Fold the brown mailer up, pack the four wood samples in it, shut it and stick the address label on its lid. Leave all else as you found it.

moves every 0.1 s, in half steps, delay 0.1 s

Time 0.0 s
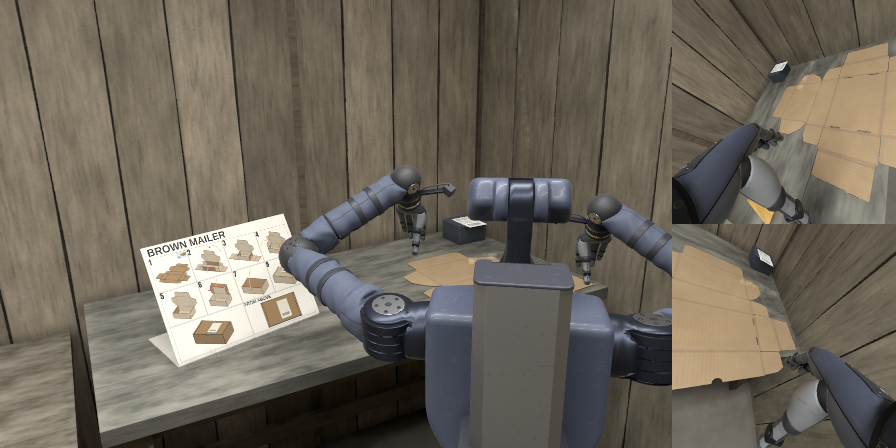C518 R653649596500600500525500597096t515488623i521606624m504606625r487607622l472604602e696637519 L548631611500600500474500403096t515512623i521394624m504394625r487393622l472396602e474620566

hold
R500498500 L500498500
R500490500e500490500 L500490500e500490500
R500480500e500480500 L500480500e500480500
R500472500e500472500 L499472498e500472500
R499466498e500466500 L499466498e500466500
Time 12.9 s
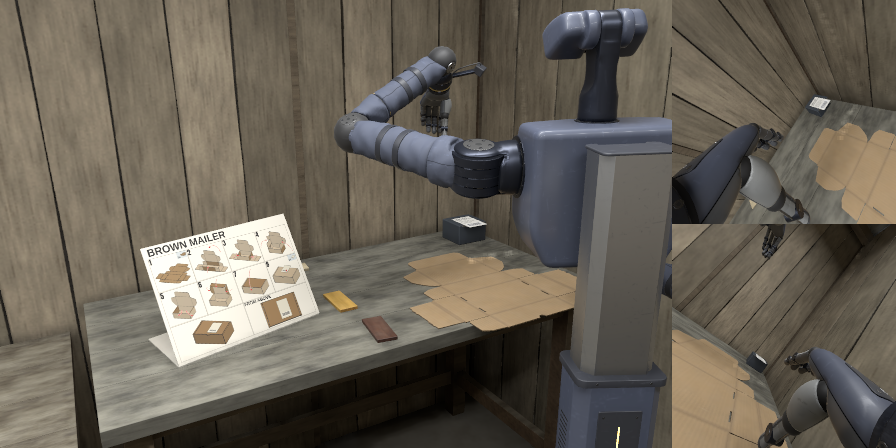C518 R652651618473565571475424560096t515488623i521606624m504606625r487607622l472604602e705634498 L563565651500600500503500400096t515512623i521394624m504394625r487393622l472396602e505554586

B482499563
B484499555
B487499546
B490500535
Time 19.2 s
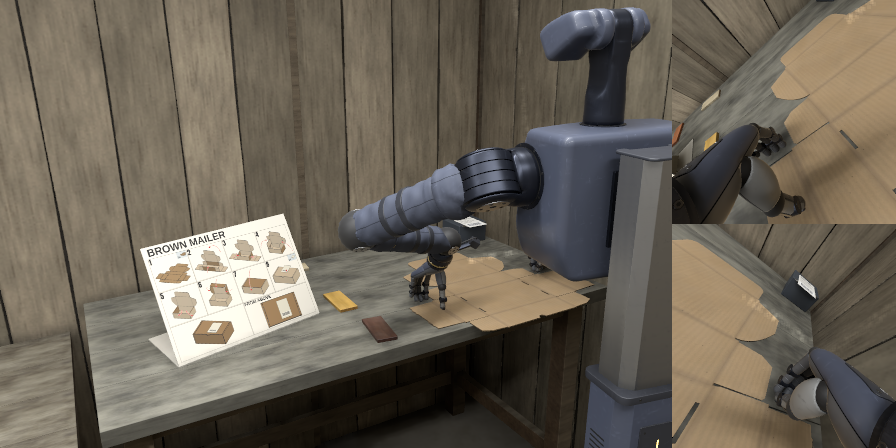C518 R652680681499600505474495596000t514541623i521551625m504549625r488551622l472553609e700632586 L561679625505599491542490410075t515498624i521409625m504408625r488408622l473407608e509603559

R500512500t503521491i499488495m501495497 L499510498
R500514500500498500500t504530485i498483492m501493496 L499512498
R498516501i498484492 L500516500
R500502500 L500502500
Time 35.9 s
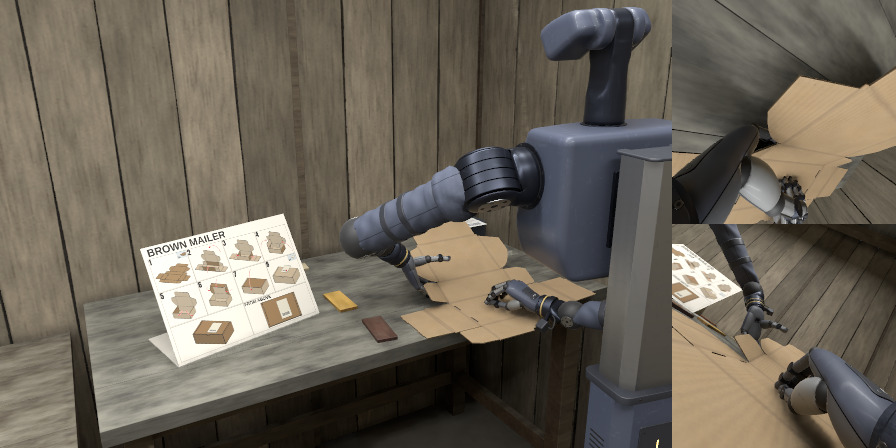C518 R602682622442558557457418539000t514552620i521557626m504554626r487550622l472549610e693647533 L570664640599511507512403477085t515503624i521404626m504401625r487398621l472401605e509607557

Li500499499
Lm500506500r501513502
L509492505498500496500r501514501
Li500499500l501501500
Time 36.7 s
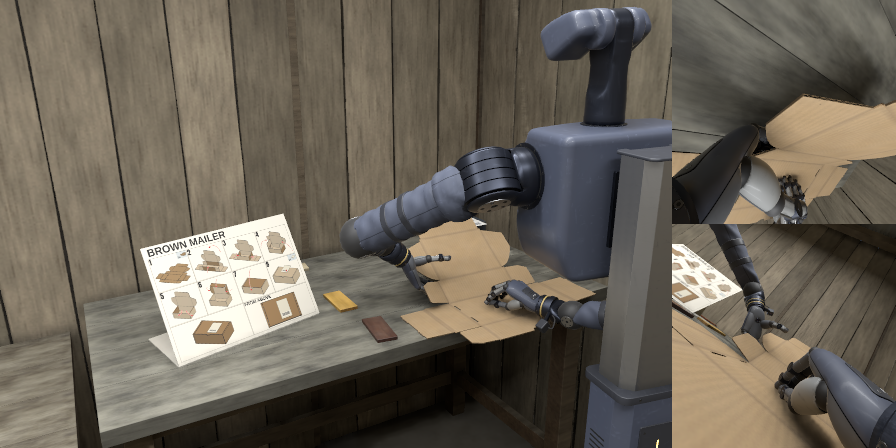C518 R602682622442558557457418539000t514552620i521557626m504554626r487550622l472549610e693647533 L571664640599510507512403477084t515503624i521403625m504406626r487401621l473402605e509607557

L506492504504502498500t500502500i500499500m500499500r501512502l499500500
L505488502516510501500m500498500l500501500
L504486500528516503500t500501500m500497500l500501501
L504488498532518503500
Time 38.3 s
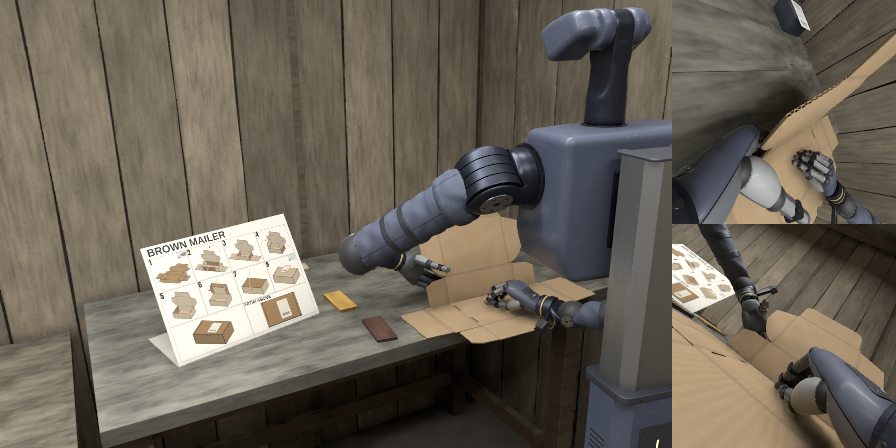C518 R602682622442558557457418539000t514552620i521557626m504554626r487550622l472549610e693647533 L571659625588523460476449417096t515512623i521392624m504392625r488395622l472396602e509614549

L499508478523530498500i500501500m500503500r500502500
L499508478523530498500r500501500
L496510486515520499500i500503501m500504501
L495512503496500500500
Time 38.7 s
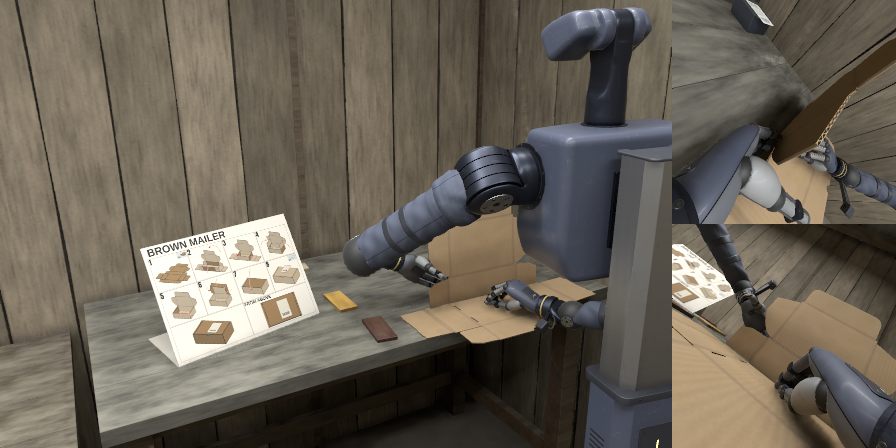C518 R602682622441558557457418539000t514552620i521557626m504554626r487550622l472549610e693647533 L570660620580531448460464416096t515512623i521391623m504392624r488396622l472396602e511615550

L492514517480484500500i501504502m500505502r499500500
L492516521474476501500r499498499
L492518521474474501500t500494501i500507502m500502500r499505499l500505503
L491520519475476503500i499502501r500504500l500504502e495492503
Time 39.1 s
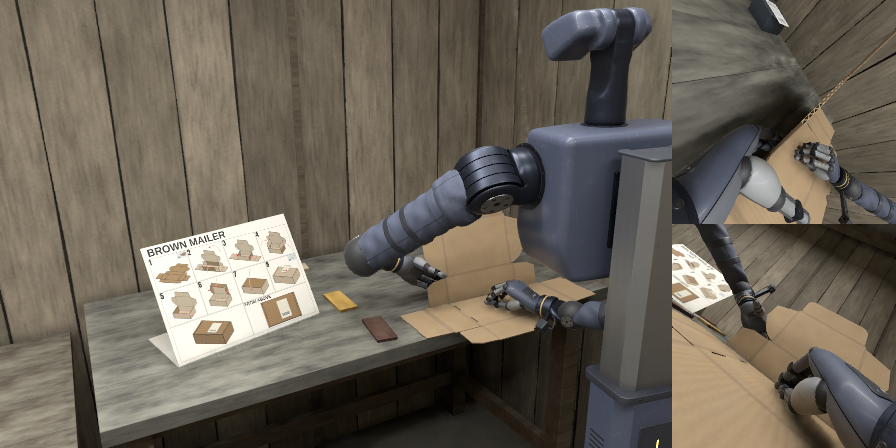C518 R602682622441558557457418539000t514552620i521557626m504554626r487550622l472549610e693647534 L569661625587524458473452417096t515510623i522394624m504395626r487397622l472397603e511615550

L490522520473476504500t500494502i499504501m500501500
L488524521474476501500
R498522496492502497500 L490524520474476501500t500493502i499509502m500506500r500505500l500502501
R499490494492512497500 L492524521474474501500
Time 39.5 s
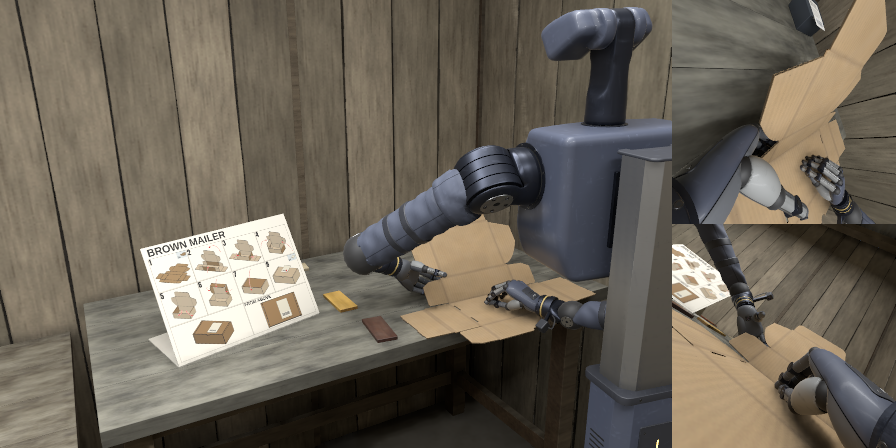C518 R602681622442558557458419540000t514552620i521557626m504554627r487550623l472549610e693647533 L568665630594518470488436424091t515504625i521398625m504397626r488401622l473403606e511614551

R503470479496522500500 L492518517480478500500t500495501
R507472448504528505500t501499501r500502499l500504500 L494508505t500496500i500503501
R510496436507528506500t501502500i500493498r500502499 L497504499498498501500t500496500i500503501m500501500r500501500
R507518459505518502500t502503499i500492497e457480441 Lt500495500i500504501m500502500
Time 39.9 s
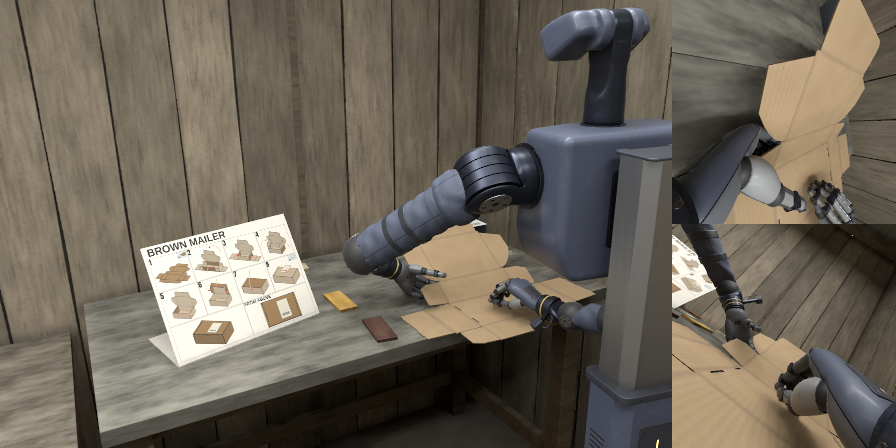C518 R604678613453557567467418547000t514548622i521555626m504551626r487549621l472552609e681644512 L567667632596515478495430429079t515497626i521403626m504401625r488404622l475406607e511614551

R504534485503508501500t502504498m500497498e488496493 Lt500495500i500504500m500503500r500502500l497498499
R502542499t502505498i499491497e502506514 Lt500494500i500504500m500503500l497499500
R500536500t502505498m500496498e507508519 Lt500494500i500504500m500503500r500502500
R502534499t501499501i498492497l500496500e504506514 Lt500493499i500506500m500504500r500502500l498499500
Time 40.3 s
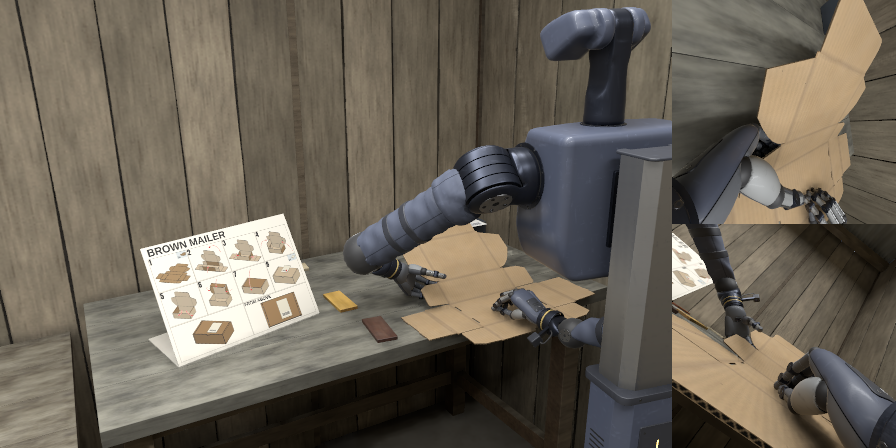C518 R604682611454554571471416545000t515553620i523556627m503553626r487550621l472553610e680644512 L567667632596516478495430429069t515490626i520407626m504405625r488406622l475407608e511614551

R502532499494500496500t501496502i498492497m501494498e501504506 Lt500493499i500507500m500504500r500503500l498500500
Lt500514498i501497499m500499500r500498500l498497499
Li501494499
Li500493499r500497500l497496499
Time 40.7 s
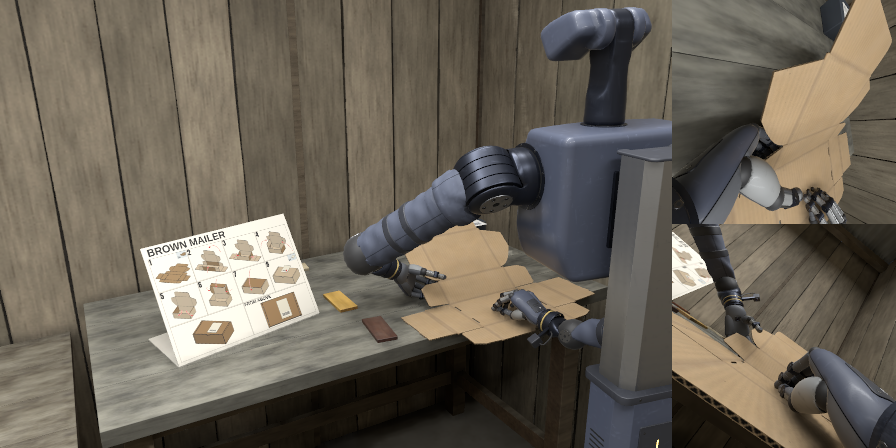C518 R604682611455554571470416545000t515554620i522558627m504554626r487551621l472549610e680644512 L567667632596516478495430429076t515497625i521406626m504406625r488406622l475407608e511614551

R501530502 Li500497499l496494498
hold
L501500502t500504500i500496500m500496500r500496500l495492496
L509484496497496499500t500511499i500489499m500488500r500492500l496488494
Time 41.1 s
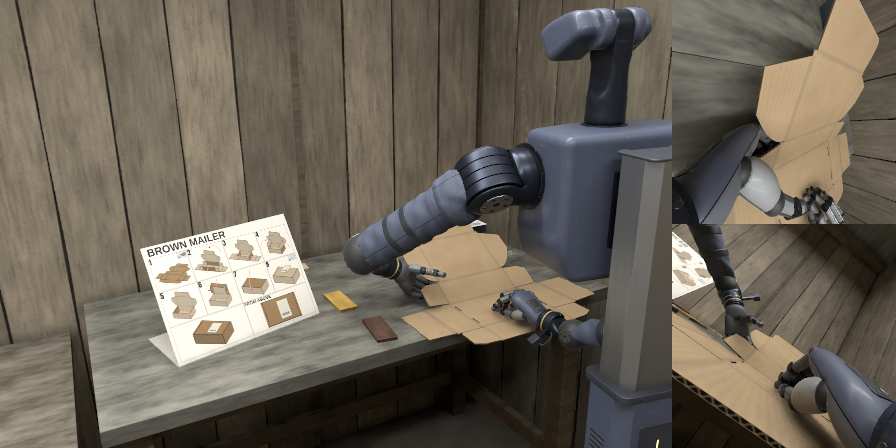C518 R604682611455554571470416545000t515554620i522558627m504554626r487551621l472549610e680644512 L567667632596516478495430429085t515502624i521401625m504404625r488404622l474405607e511614551

L516468488i500490498r500492500l496488494
L517464485503500501500i500494498r500493500l498491495
L514470487509506500500l500498498
L507484488515516499500l501501501
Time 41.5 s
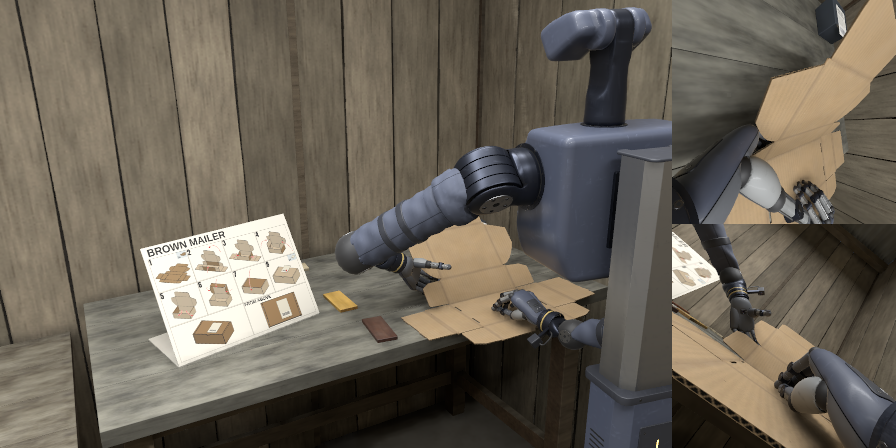C518 R604682611455554571470416545000t515554620i522558627m504554626r487551621l472549610e680644512 L570660628596517478496431427096t515512623i521391623m504392625r487393622l470394601e506612546

L503492488522522499500i500502500m500502500
L503498488523526498500i500504501m500504501l501501501
L503498488524528500500i500507503r500501500
L502500486524528500500i500511504m500505501
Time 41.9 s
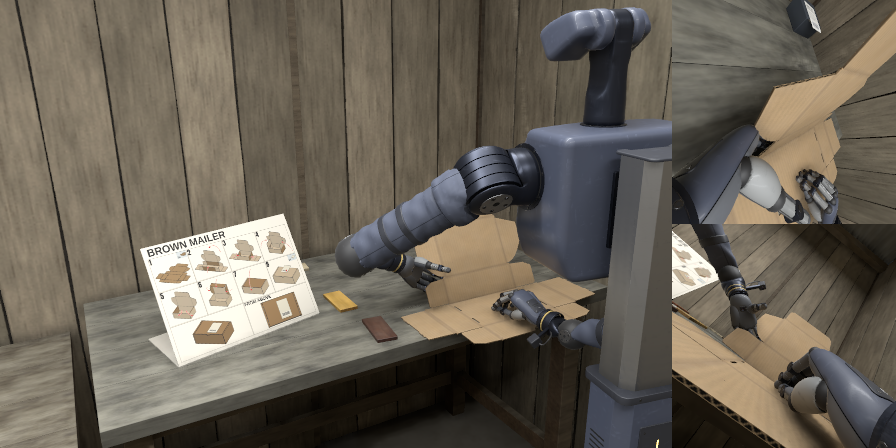C518 R604682611455554571470416545000t515554620i522558627m504554626r487551621l472549610e680644512 L570660624591521465482444419096t515512623i521392623m503391625r487393622l472396602e507613546

L502504486524528500500i500511504m501505501
L499504485523528498500i501509502
L499504483523528498500i501507502e507500510
L501504479523528498500i501507502
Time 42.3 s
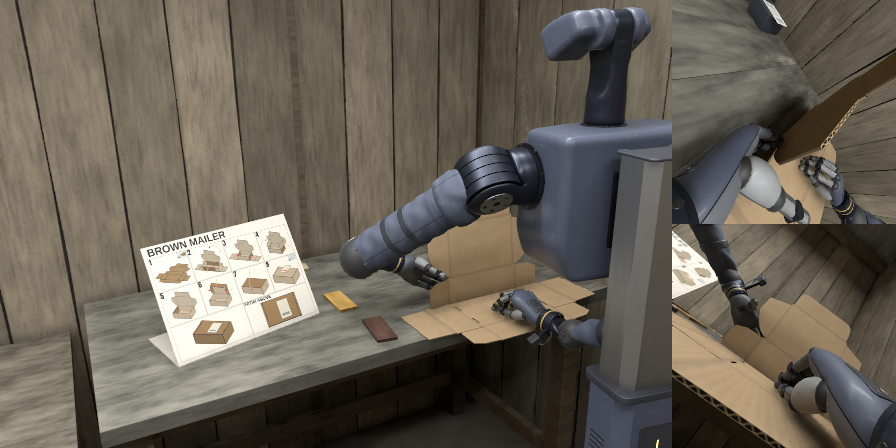C518 R604682611455554571470416545000t515554620i522558627m504554626r487551621l472549610e680644512 L570660620583529452465460415096t515512623i521397625m504395626r487393622l472396602e509615547

L504504476522526496500i500508502
L510504469522526494500
L514504465522524494500m500501500
L522508457520520495500
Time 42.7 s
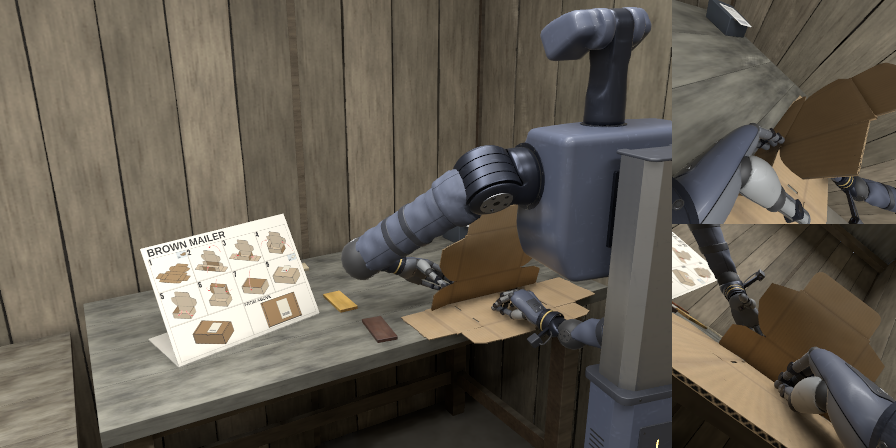C518 R604681611455554571471416545000t515554620i522558627m504554626r487551621l472549610e680644512 L571661613574536444449477417096t515512623i520400626m503392625r487393622l472396602e510616547

L526512452515516499500i501507502
L528518456513514509500
L520518473513510518500i500495499
L516520482513508523500i500490497r500503501
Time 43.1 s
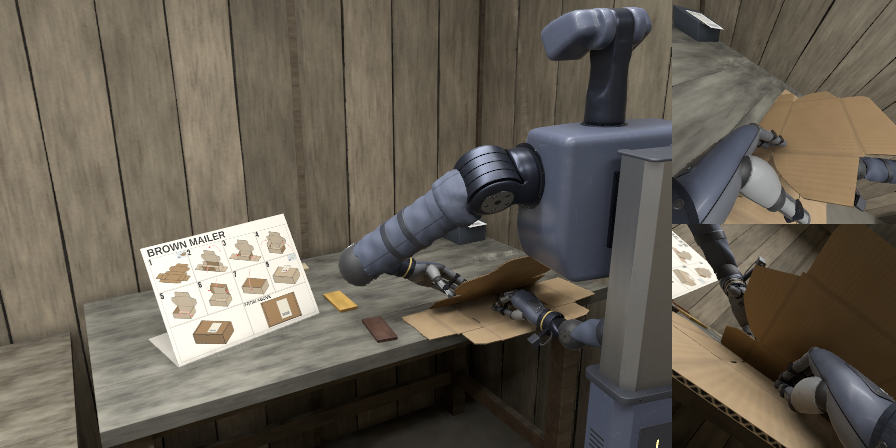C518 R604682611455554571470416545000t515554620i522558627m504555627r487551621l472549610e680644512 L575663605566549443443484419096t515512623i521404627m504394625r488390621l472396602e507616541

L516522482510506522500i500490497m500501500r500504501
L507514492497504504500m499500501r499504502
L497504504482502484500r499505502
L490498516478500477500
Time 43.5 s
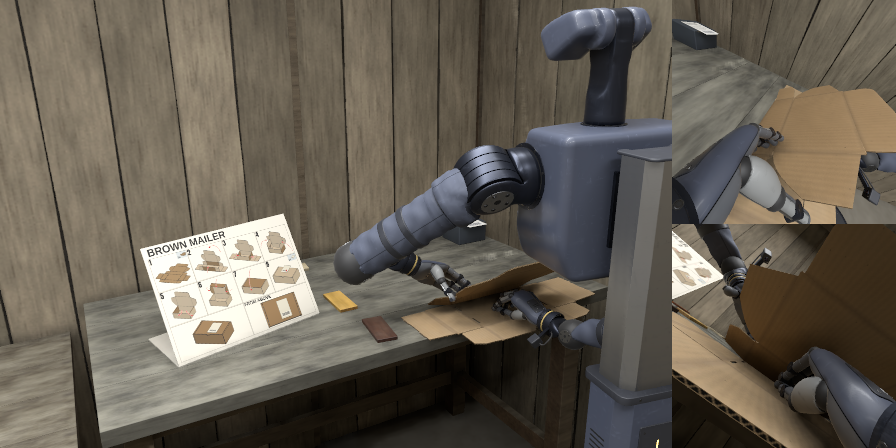C518 R604682611455554571470416545000t515554620i522558627m504555627r487551621l472549610e680644512 L575664605565552445443485419096t515512623i521395624m505394625r488390621l472396602e507616540

L486496522481498478500m498501501r499506502
L481498531485500487500m499500500r499506502e517500532
L474500539m500499500
L474506543
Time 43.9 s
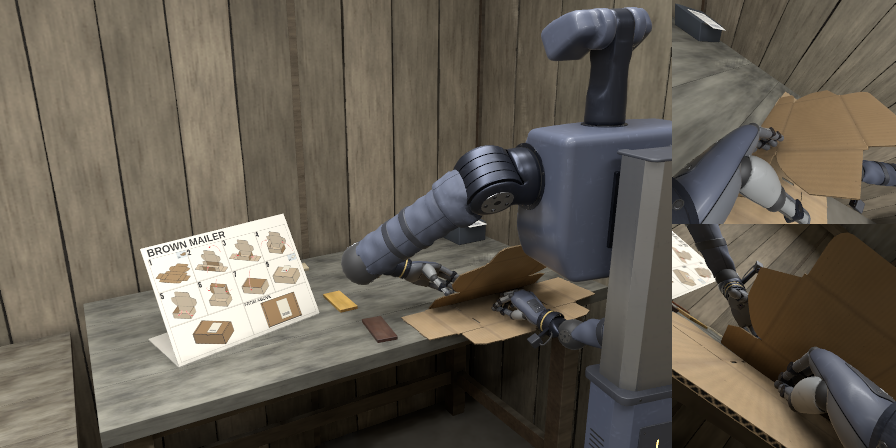C518 R604682611455554571470416545000t515554620i522558627m504555627r487551621l472549610e680644512 L572662611570540441442484420096t515512623i521395624m504394626r488395623l472396602e511617547

L476514542r500502500
L476516542r500500499
L477518541r500497499
L480522542
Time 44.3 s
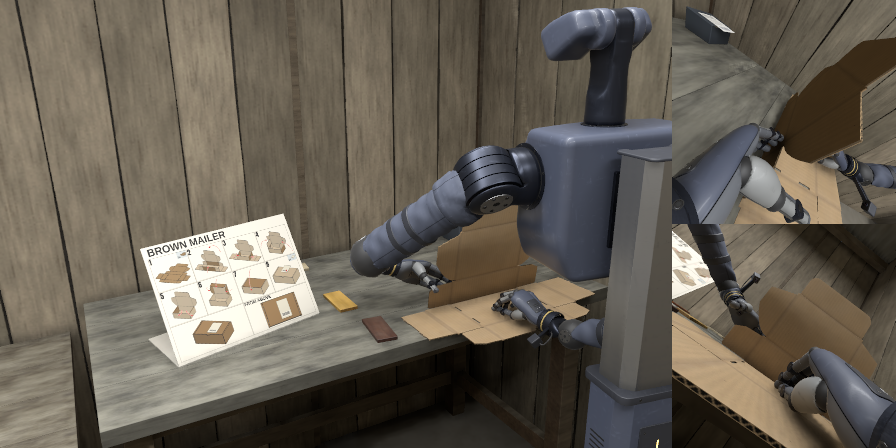C518 R604682611455554571470416545000t515554620i522558627m504555627r487551621l472549610e680644512 L566665619570539441442483420096t515512623i521394624m504393626r487396622l472396602e517617556

L481522540r500497499
L490514525
hold
hold
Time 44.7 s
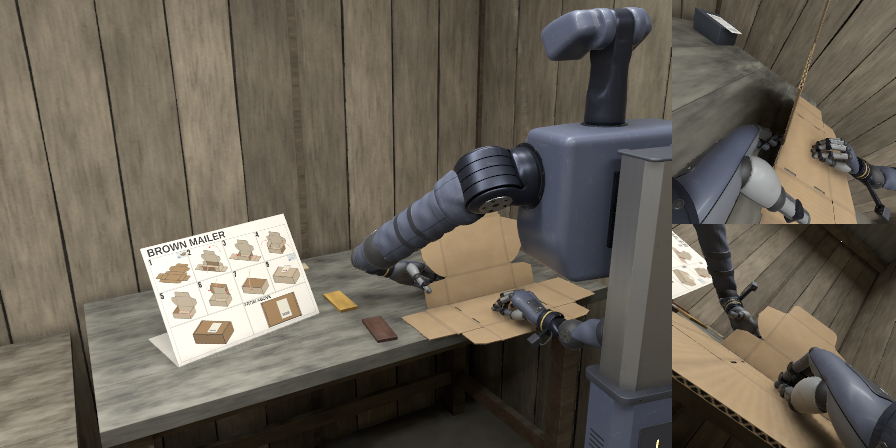C518 R604682611455554571470416545000t515554620i522558627m504555627r487551621l472549610e680644512 L564668624570539441442483420096t515512623i521394624m504393626r487393621l472396602e522616563

hold
hold
hold
L498504505
hold
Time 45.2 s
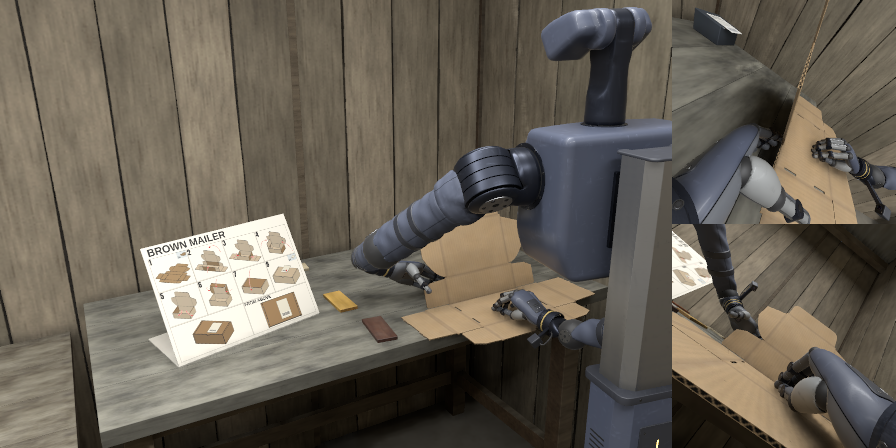C518 R604682611455554571470416545000t515554620i522558627m504555627r487551621l472549610e680644512 L564668624570540441442483420096t515512623i521394624m504393626r487393621l472396602e522616563

L499504507
hold
hold
hold
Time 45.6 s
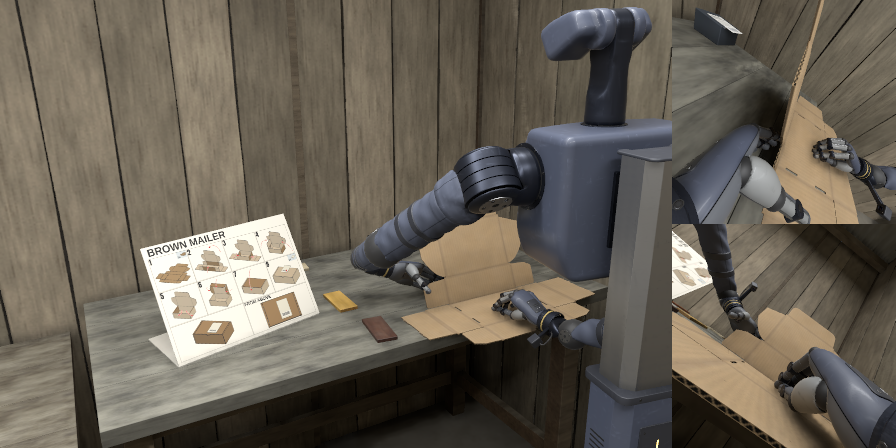C518 R604682611455554571470416545000t515554620i522558627m504555627r487551621l472549610e680644512 L564668624570540441442483420096t515512623i521394624m504393626r487393621l472396602e523616564

L488502517t500499501i500505502r500506500l500504502
L478504528t500492502i500509503m500503500r500509500l500506503
L483502521t500491502r500503500l500501501
L495502509500500500500t500490502i500505501m500504500
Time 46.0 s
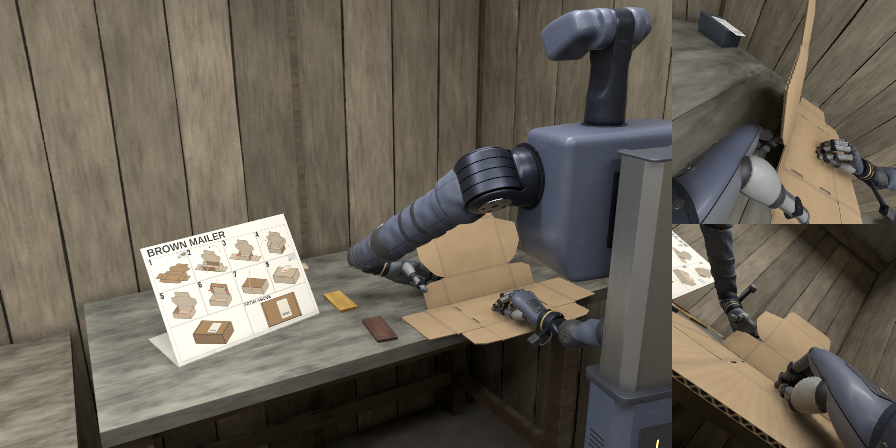C518 R604682611455554571470416545000t515554620i522558627m504555627r487551621l472549610e680644512 L561668628570539441442483420093t515506625i521402627m504396626r487400621l472400605e528613570

Lt500501500i500495499m500499500r500499500l500499500
Lt500497501i500498499m500501500r500502500l500502501
L500502504498498501500t500510498i500492498m500497500r500495500l500497498
L504498505489488501500r500495500
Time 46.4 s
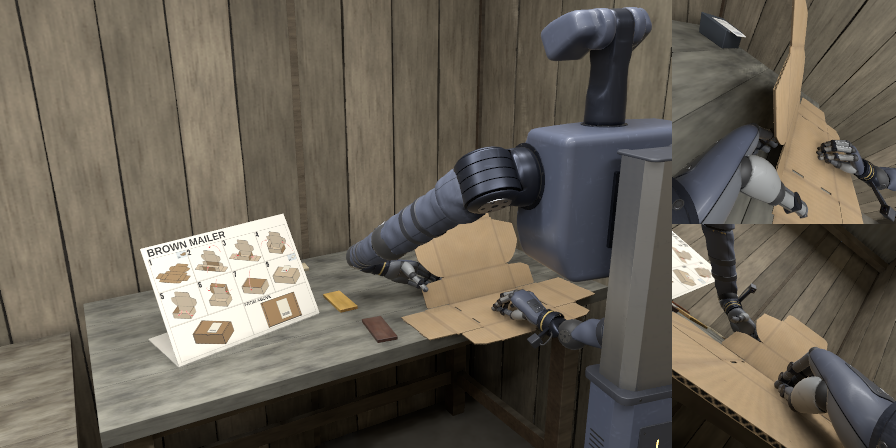C518 R604682611455554571470416545000t515554620i522558627m504555627r487551621l472549610e680644512 L561668628570540441443483420092t515504625i521398625m504396626r487398621l472401605e527613569

L510494502478480501500i500496499r500495500
L513492499474476501500
L513490500474474501500e456504454
L513490500475474503500e460498457
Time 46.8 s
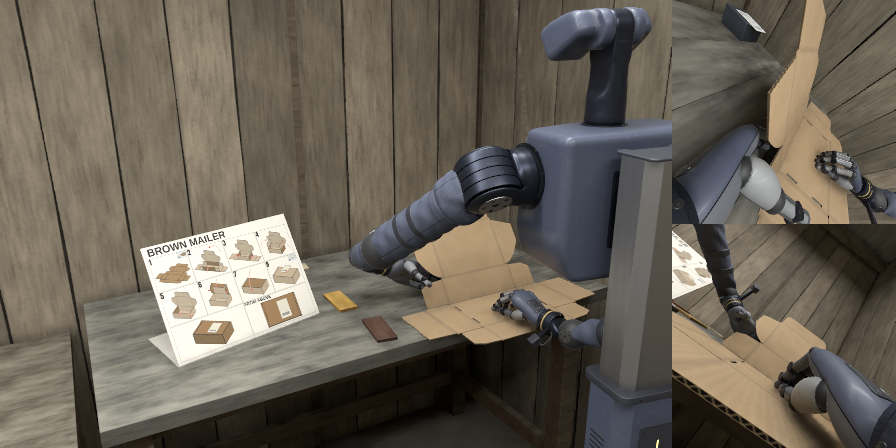C518 R604682611455554571470416545000t515554620i522558627m504555627r487551621l472549610e680644512 L564665628580531448457468415096t515512623i521394624m504394626r487393621l473398604e519615560

L515492499475474503500e466498461
L515490499474474501500
L513492499474474501500
L513490500474474501500
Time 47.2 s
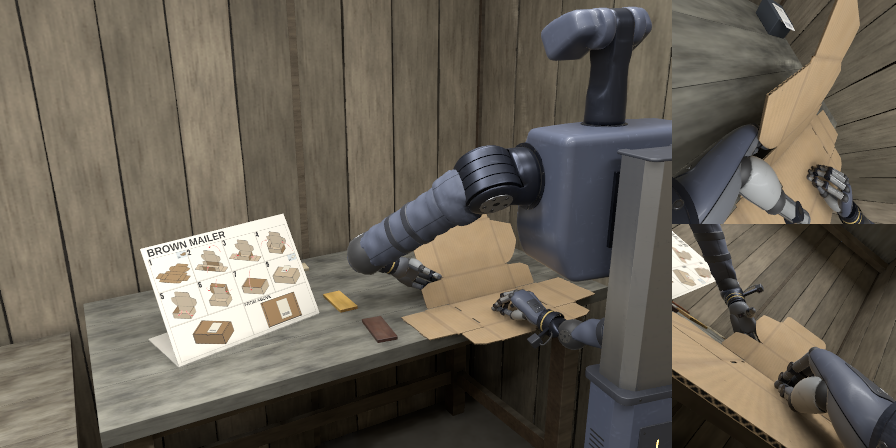C518 R604682611455554571470416545000t515554620i522558627m504555627r487551621l472549610e680644512 L567662627589523460475451417096t515512623i521394624m504394626r487393621l473398604e512615551

L515490499476476500500
L513492499481482502500
L509494496489490501500
L505498491503504501500
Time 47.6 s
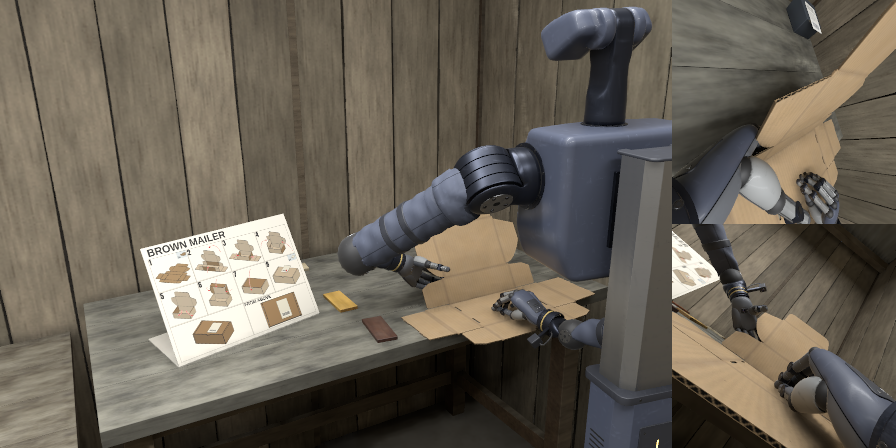C518 R604682611455554571470416545000t515554620i522558627m504555627r487551621l472549610e680644512 L571660626593519470487440421096t515512623i521394624m504394626r487393621l473398604e507613547

L500502487515518499500
L498504486522524499500
L498506486523526498500
L496506486524526500500i500501500
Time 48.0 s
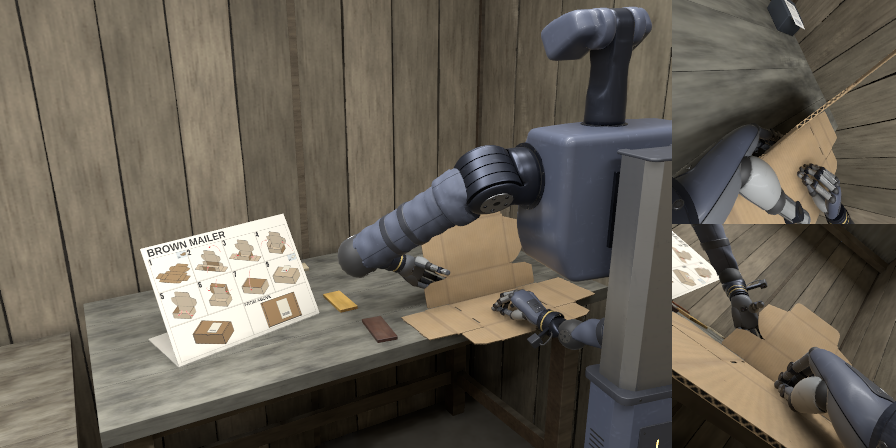C518 R604682611455554571470416545000t515554620i522558627m504555627r487551621l472549610e680644512 L570660622588525458474452416096t515512623i521394624m504393626r487393621l473398604e509614547

L498506486524528500500
L500506482523528498500m500501499
L503504479522526496500i500502501
L509504472522524494500e501504497
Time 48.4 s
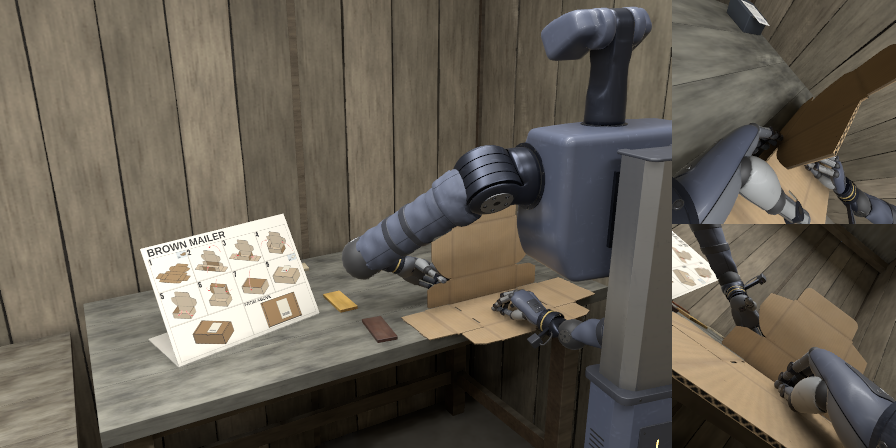C518 R604682611455554571470416545000t515554620i522558627m504555627r487551621l472549610e680644512 L570661617578533447456468416096t515512623i521393624m504392624r487393621l473398604e510616548

L513504467522524494500
L520508462520520495500m500502501
L524512458517516499500i500499500m500503501
L521514466513510509500
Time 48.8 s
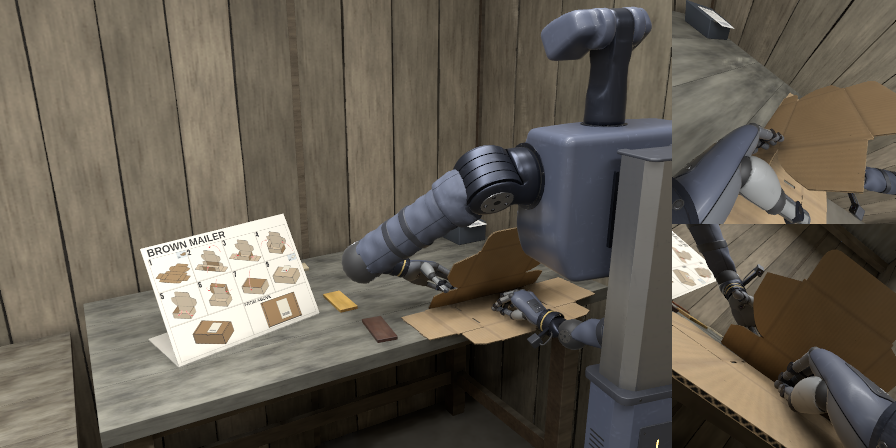C518 R604682611455554571470416545000t515554620i522558627m504555627r487551621l472549610e680644512 L574662608571540442443483420096t515512623i521395625m504394625r487391621l473398603e510617544

L518516476514506520500r501503501
L516520482514506525500m500499500
L517522481511508524500r501505502
L515520484504506514500m499500501r500506502
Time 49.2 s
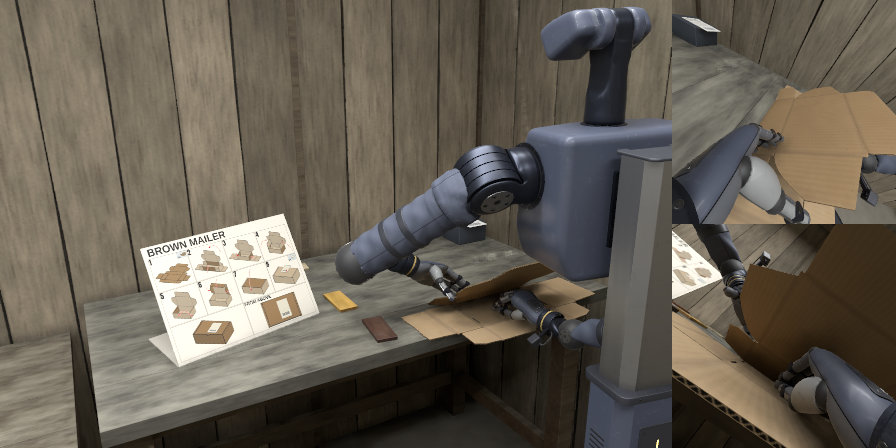C518 R604682611455554571470416545000t515554620i522558627m504555627r487551621l472549610e680644512 L576665605561558446444484419096t515512623i521396625m506393624r488390620l473398603e506615540

Lm498500502
Lr499507502
L508516489492506502500
Lm497501502r499507502
Lr499508503
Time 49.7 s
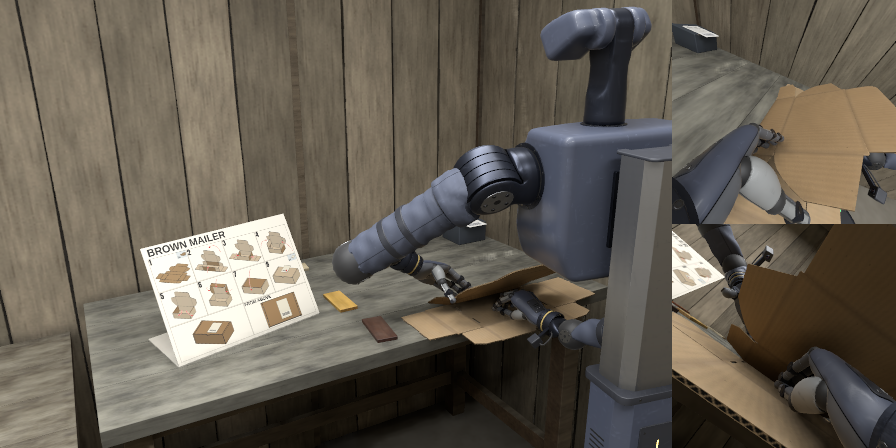C518 R604682611455554571470416545000t515554620i522558627m504555627r487551621l472549610e680644512 L576665604560561448444486418096t515512623i521396625m505392625r488391621l472397603e505614539

Lm497502502
Lm497502502r500509503
hold
Lm497502501r500509502
Lr500509502
Lr500510502
Lm496502501
hold
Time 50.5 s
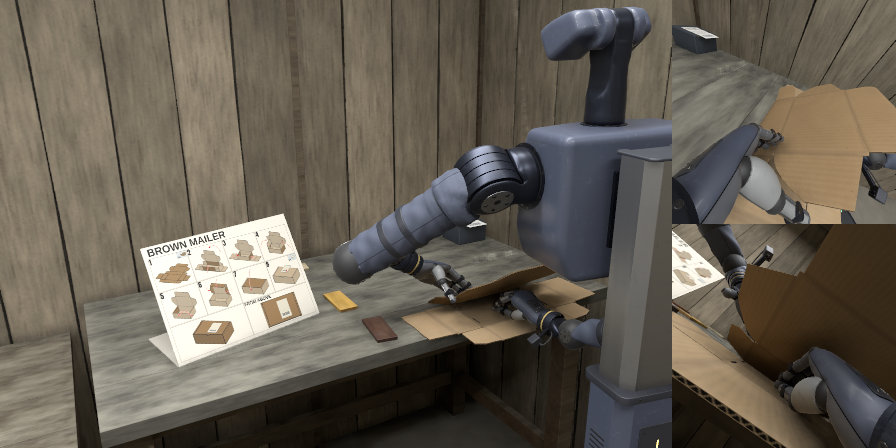C518 R604682611455554571470416545000t515554620i522558627m504555627r487551621l472549610e680644512 L576665604560561449444487418096t515512623i521396625m504393625r487393621l472397603e505614539

Lr500510502
hold
Lm497502501
Lr500510503
hold
hold
Lm497503501
hold
hold
hold
Lr500511503
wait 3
L506520489489506505500
L509524487491506509500
L511528486492506511500
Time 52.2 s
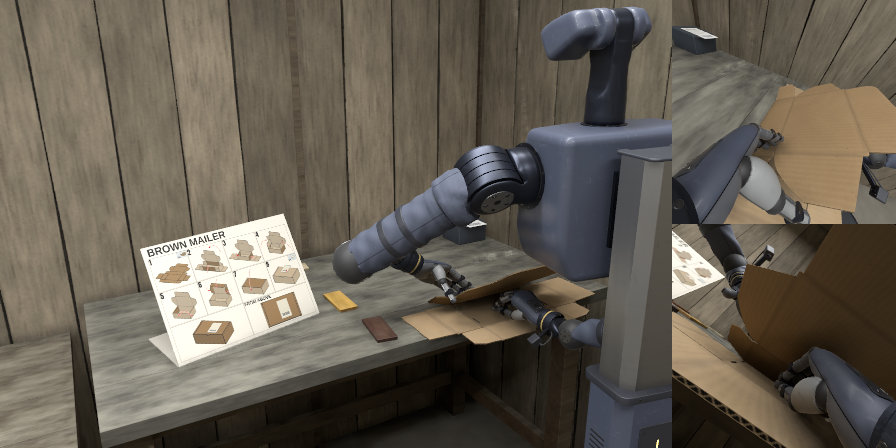C518 R604682611455554571470416545000t515554620i522558627m504555627r487551621l472549610e680644512 L577665604559563449444486418096t515512623i521396625m504394626r488393622l472397603e505614539

L511528486492506511500m497502500r499510502
L512530483493506512500m496502500
L511534482493506512500r498509502
L511538482490508511500m495501501
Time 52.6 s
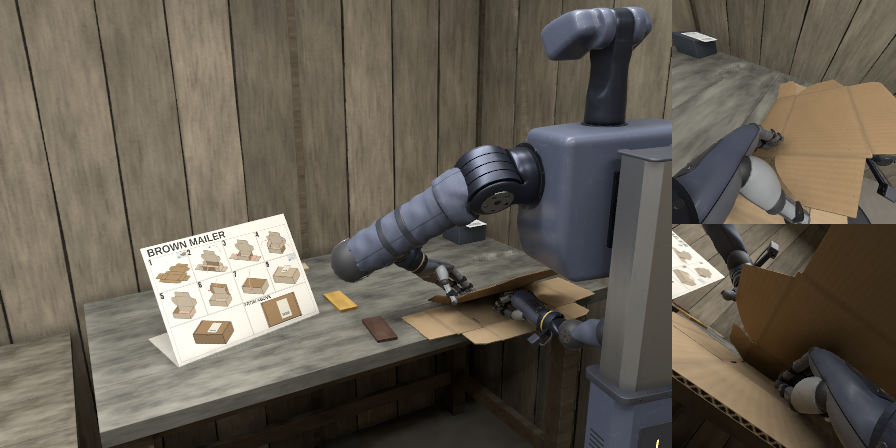C518 R604682611455554571470416545000t515554620i522558627m504555627r487551621l472549610e680644512 L577666604554569453445487418096t515512623i521396625m505396625r489395622l472397603e504613539

L511540482488508512500m495500501r497507502
L510538480
Lm494498502
Lr496505502
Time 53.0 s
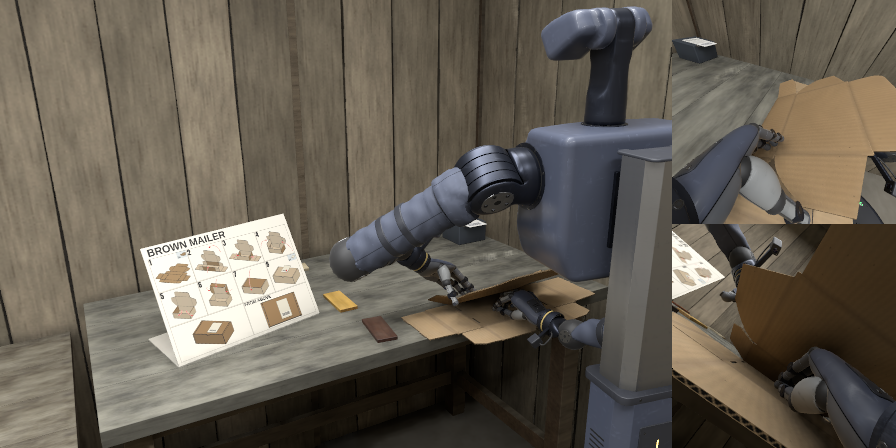C518 R604682611455554571470416545000t515554620i522558627m504555627r487551621l472549610e680644512 L578666604552573455445488417096t515512623i521396625m505396624r489396622l472397603e503612539

L509538482m493498502
Lr496505502
Lm493497502r496504502
Lm493497502r495503502
Lm494499502
Lr494503501
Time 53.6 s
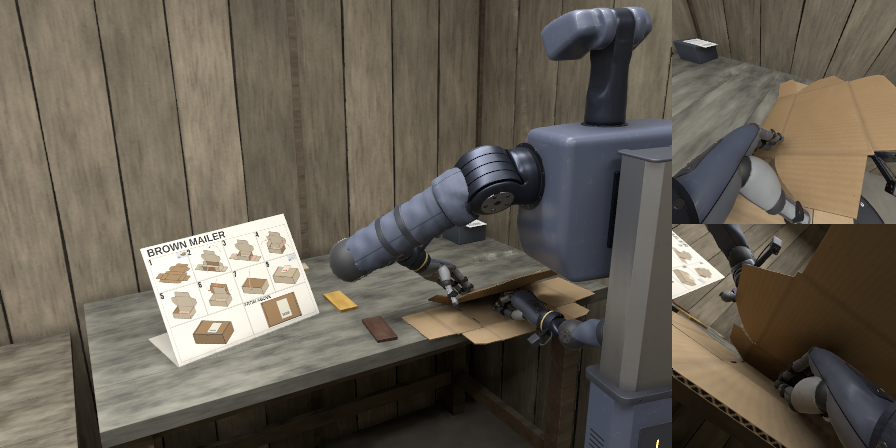C518 R604682611455554571470416545000t515554620i522558627m504555627r487551621l472549610e680644512 L578667604552573455445488417096t515512623i521396625m502390625r489395622l472397603e503612538

Lm496503501r494503501
Lm497504502r494502501
Lm497505502
Lr493502501
Lm498506502r494503501
Lm498506502
Lm498507502r495503501
hold
Lm499508503r495503501
hold
Lm499509503
Lr496503501
Lm499510503
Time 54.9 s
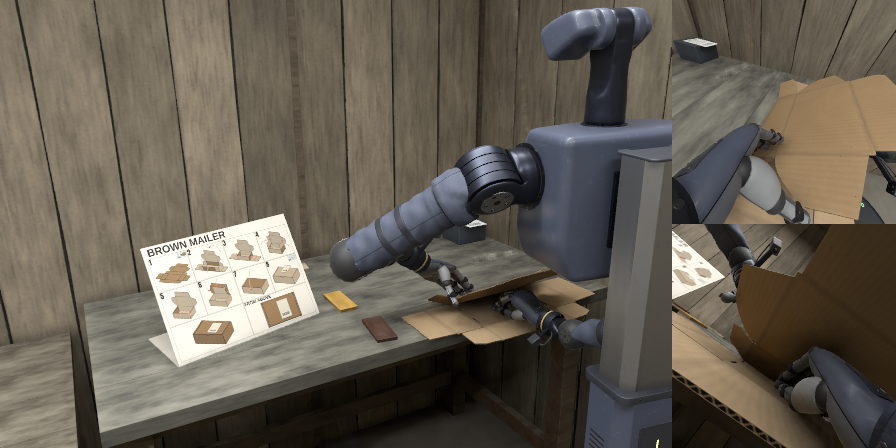C518 R604682611455554571470416545000t515554620i522558627m504555627r487551621l472549610e680644512 L578667605552573455445488417096t515512623i521396625m504391624r487393622l472397603e504613538

hold
Lm499511503r497503501
hold
Lm499512503
Lm498512504
L506528484476506496500r497503501
L499516489468504484500m498513504e516510519
L496506495465504477500
L493498503468502473500m500515503r498505502
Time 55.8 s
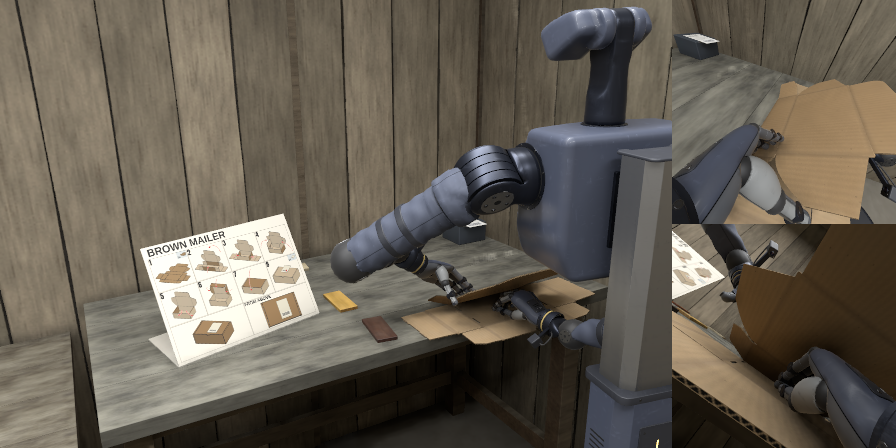C518 R604682611455554571470416545000t515554620i522558627m504555627r487551621l472549610e680644512 L577666605559564450445486418096t515512623i521396625m503390626r486391621l472397603e505614540

L490494511472500473500m500514502r500506502
L485492520476500476500
L479494530483500482500m500505499r501505501
L475500541489500492500m500500499
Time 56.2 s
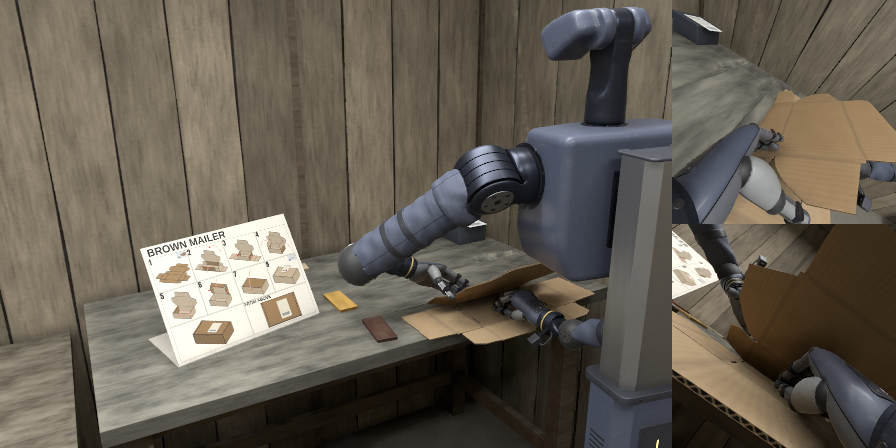C518 R604682611455554571470416545000t515554620i522558627m504555627r487551621l472549610e680644512 L575663607570543442443485419096t515513623i521396625m503404628r485396623l472397603e510617544

L472506544m500497499r502498499
L473510546m501495499r502496499
L477514540m501494499
L484512532m501493499
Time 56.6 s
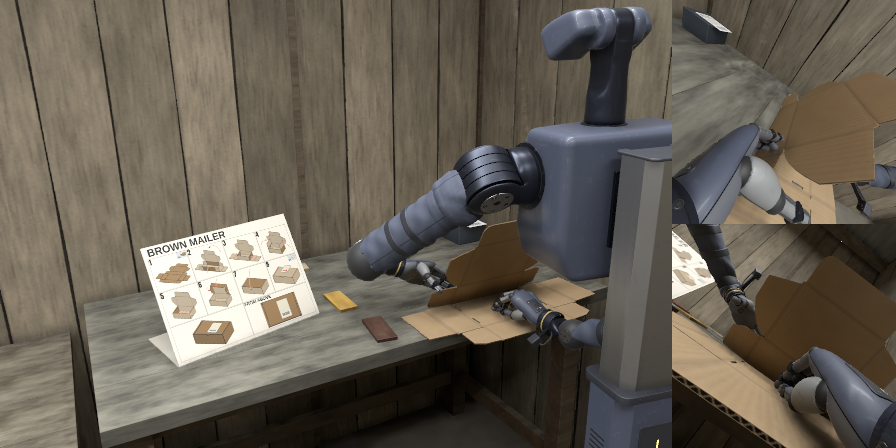C518 R604682611455554571470416545000t515554620i522558627m504555627r487551621l472549610e680644512 L569664616571540441442484420096t515512623i521396625m504400626r487394622l472397603e515617553

L488512526m500494499
L489512523
L489514523
L489514523
